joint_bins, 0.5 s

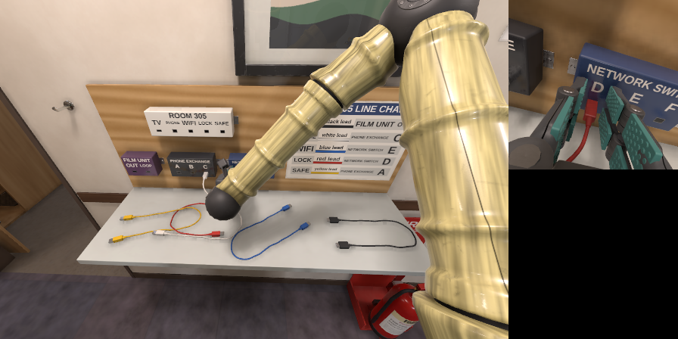R joints 131 13 45 131 41 84 139, 702 -21 143, 93 -17 -34, -18 -98 0, 27. Torso joints 558. Head -7 36. Camera 137 -11 573, 80 -10 -59, -13 -99 0

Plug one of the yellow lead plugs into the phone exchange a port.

138 134 142 135 129 109 118 62 128 128 128
